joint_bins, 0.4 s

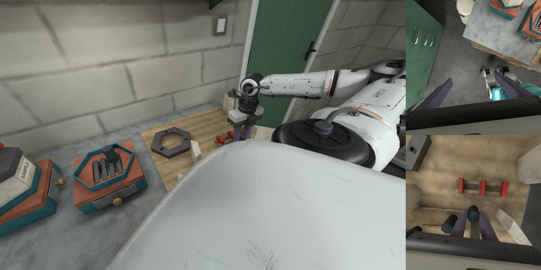R joints 81 121 -96 114 -91 76 28, 195 -573 880, 0 0 -100, -57 -82 0, 32. L joints -7 136 38 94 -40 105 -149, 347 310 1255, 0 0 -100, 0 -100 0, 128. Torso joints 367. Base. Head -62 41. Camera 109 -74 1344, 35 -66 -66, -88 -47 0

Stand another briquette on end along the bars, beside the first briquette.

127 128 143 133 134 141 136 53 128 126 127 133 127 125 129 255 134 128 128 128 128 128
